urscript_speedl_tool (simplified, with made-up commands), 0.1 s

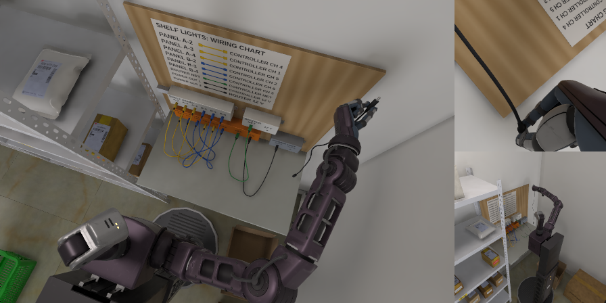R 340 504 288, 86 -9 50, -49 13 86, 2, tips 11 27 105, 14 47 106, 5 37 56, -8 35 49, -18 34 45. Base. Camera 1977, 1 94 33, 100 -1 0

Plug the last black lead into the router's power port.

speedl(in_tool([0.000, 0.000, 0.000, 0.00, 0.00, 0.00]), a=5)
rq_move(255)
set_thumb([0.000, 0.000, 0.000])
set_index([0.000, 0.000, 0.000])
set_middle([0.000, 0.000, 0.000])
set_ring([0.000, 0.000, 0.000])
set_little([0.000, 0.000, 0.000])
set_base([0.000, 0.000, 0.00])
